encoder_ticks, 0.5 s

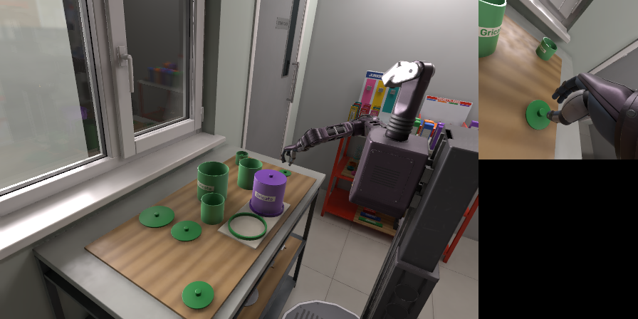R joints 69 77 -86 125 35 -64 77, 461 -301 76, 8 -2 -100, 96 -25 8, 23, tips 12 21 105, 20 57 106, 5 57 105, -9 34 55, -18 33 50. Torso joints 666. Base. Camera 66 904 667, 43 -79 -43, -85 -52 9
2828,2923,1070,3465,2444,1317,2927,23,12,21,105,20,57,106,5,57,105,-9,34,55,-18,33,50,666,0,0,2048

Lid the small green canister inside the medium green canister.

2823,2924,1069,3463,2442,1320,2927,23,12,21,105,20,57,106,5,57,105,-9,34,55,-18,33,49,665,0,0,2048
